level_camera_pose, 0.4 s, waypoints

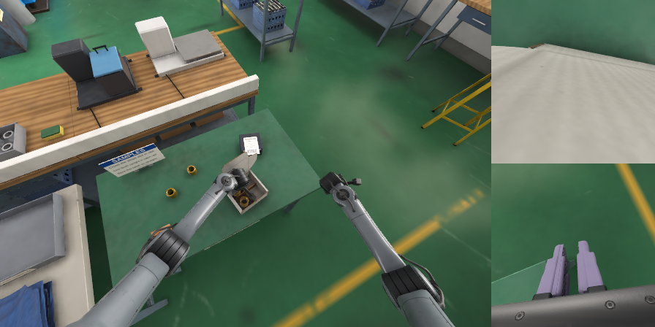R 440 849 287, 52 84 14, 24 1 -97, 16. L -46 895 308, -10 99 12, 79 0 61, 52. Base. Head 0 63. Camera 1744, 0 89 45, 100 0 0
R610712322552584514524501403016 L489724327490599512579500561052 B500500500 E500500

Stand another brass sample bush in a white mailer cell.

L488722327490599512579500561059
